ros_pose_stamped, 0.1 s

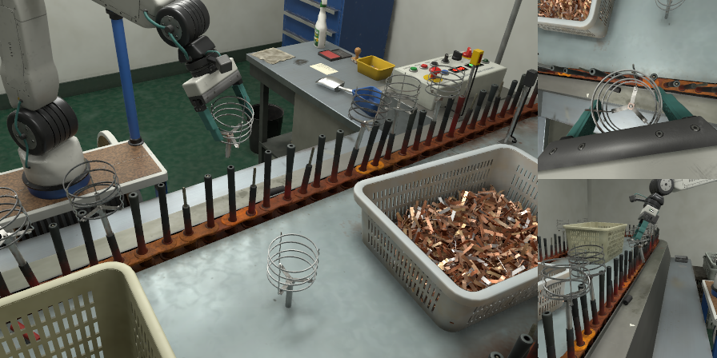R 705 289 394, 34 29 -90, 34 -92 -17, 91. Camera 1458 -124 869, -67 45 -59, 54 84 3
pose: {position: {x: 0.7046, y: 0.2886, z: 0.3939}, orientation: {x: -0.961, y: -0.154, z: -0.195, w: 0.119}}
gripper: {position: 0.0912}

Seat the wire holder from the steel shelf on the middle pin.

pose: {position: {x: 0.7410, y: 0.3025, z: 0.4253}, orientation: {x: -0.943, y: -0.195, z: -0.246, w: 0.111}}
gripper: {position: 0.0812}
